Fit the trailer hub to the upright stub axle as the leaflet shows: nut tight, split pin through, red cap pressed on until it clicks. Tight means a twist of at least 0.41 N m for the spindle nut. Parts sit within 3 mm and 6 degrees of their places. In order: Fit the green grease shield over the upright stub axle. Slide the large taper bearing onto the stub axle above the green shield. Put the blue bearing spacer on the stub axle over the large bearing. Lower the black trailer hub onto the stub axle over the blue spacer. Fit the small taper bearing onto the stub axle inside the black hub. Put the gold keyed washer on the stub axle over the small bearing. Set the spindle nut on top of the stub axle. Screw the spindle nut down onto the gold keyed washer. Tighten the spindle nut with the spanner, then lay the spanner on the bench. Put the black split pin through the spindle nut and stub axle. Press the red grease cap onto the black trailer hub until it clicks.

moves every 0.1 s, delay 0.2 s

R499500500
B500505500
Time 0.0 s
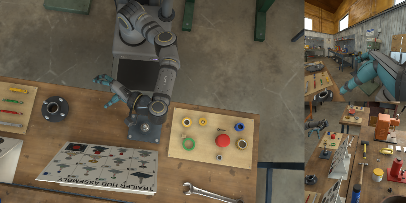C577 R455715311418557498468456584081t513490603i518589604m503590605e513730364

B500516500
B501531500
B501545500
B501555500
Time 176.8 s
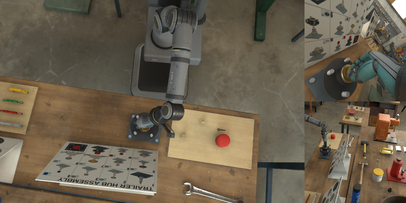C577 R492764290501600499400501502016t514523604i518552605m502553605e526702372

R501500502501516500500t500499500i499502500m500502500
R501500501501493500500i499502500m500502500
R501499501500468500500t500498500i499502500m500503500
R501499501500449500500t500495500i500506500m500506500
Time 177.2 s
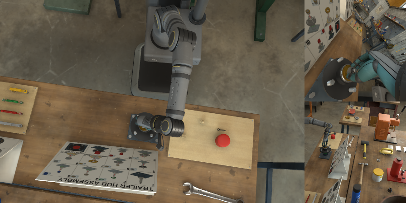C577 R492764291500600500410500543021t514522605i518555606m503555605e527713360

R500499501500434500500t499493500i500508500m500506500
R501500501500426500500t498494500i500505500m501504500
R502501500500421500500t499499500m501502500
R502500501500420500500t499501500
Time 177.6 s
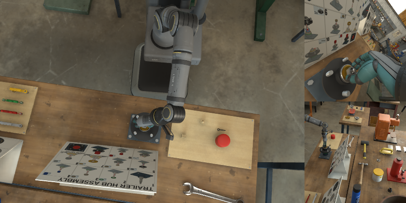C577 R491764291500600500401500490032t514516605i518562606m503561606e527703370

R502500501499426500500
R500498501498433500500e471490526
R499498500498439500500
R498498500498442500500e468500506
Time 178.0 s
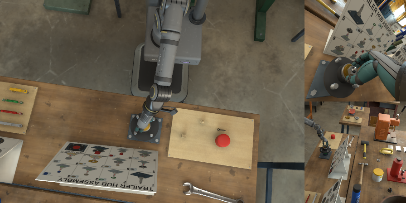C577 R493765291501600502442502418033t513516605i517562606m503562606e519694386

R498497499498442500500
R498497499498439500500
R499497498498432499500
R500497498498426498500e453525470
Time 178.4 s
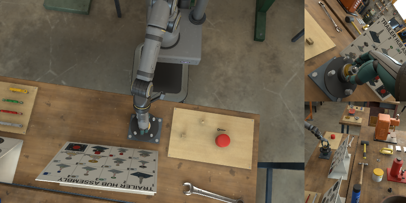C577 R492765292499600502503502400033t513516605i517562606m503562605e509693389

R499498498498421498500
R498498499498424497500t500505500i500493500m500494500
R497499500499432498500
R498500501499455498500t500505500i500493500m500494500
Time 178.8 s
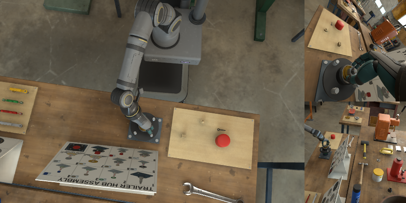C577 R493764291499600501575502434033t513516605i517562606m503562605e496700381

R499501501500490499500t499500500i500493500m500494500
R500500500500525500500t500499500i500497500m500494500
R500500500500553500500i500499499m500494500
R499500500500569500500t500506499i500495498m500499499
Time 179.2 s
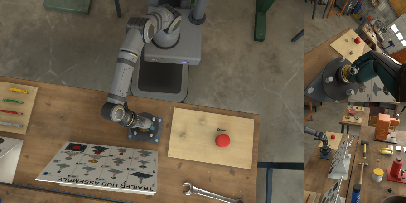C577 R492764291500600500595500470022t513519605i518554606m503554606e488711370

R498500501500576500500t501513497i500489497m500497498
R498500501500576500500t502520494i499485495m500494496
R498500501499570501500t502520494i499485495m500492496
R498499500499564501500m501491496
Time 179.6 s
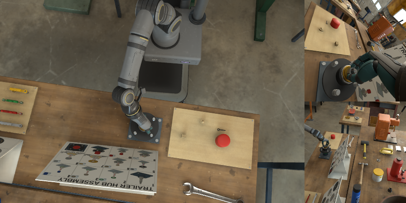C577 R493764291500600501551501414018t513522604i518552605m503553606e497699382

R498499501499559501500t502517495e535492510
R498499500499558500500
R499499501498557500500t501516495i498485494e531500495
R498499501499562501500
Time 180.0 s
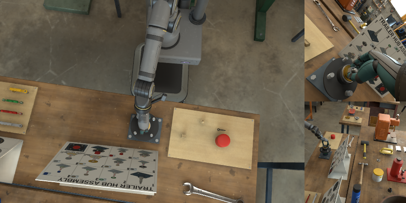C577 R493764291500600502482502402016t513524604i519552606m504554605e510693389

R498498501499568502500
R498498501500574502500
R498498501500578503500
R498498502500577503500
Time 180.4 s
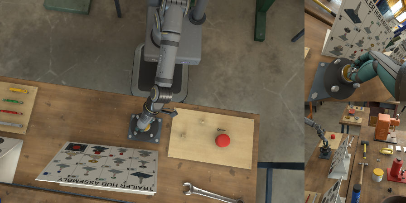C577 R492764290502600501423502436016t513524604i519552606m504554605e519694385

R499498502500574502500t501515495i498486495m500492497
R500498502500562502500t500507498i499494498m500497499
R501499502501548501500t500501500i500501500m500501500
R502499502501530501500t499500500i501502500m500502500
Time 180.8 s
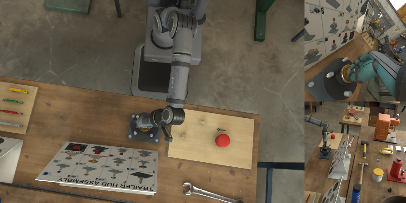C577 R491764290501600500401501515017t514523604i518552605m504553605e526704369

Rt500499500i500502500m500502500
R501499501500506500500t500498500i500501500m500502500
Rt500496500i500502500m500504500
Rt499494500i499508499m500506500
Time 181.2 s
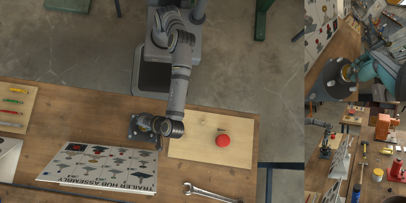C577 R492764291499600500412499548022t514522604i519556606m503556606e526714359

Rt499496500i499508499
R499500500500497500500i499506499
R499500500500486500500i499501500
R499500500500472500500i500498500
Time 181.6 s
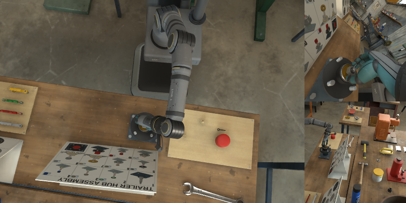C577 R492764291500600500413500548033t513517604i518563605m503562606e526715358

R499499500500456500500
R500499501500444500500i500499500
R501499501500436500500
R501500501500433500500
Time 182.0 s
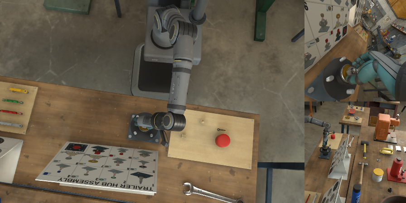C577 R492764291500600500403500526033t513516604i518562605m503562606e527708364

R501500501500433500500
R501500501500433500500
R501499501500436500500
R500499500499438499500
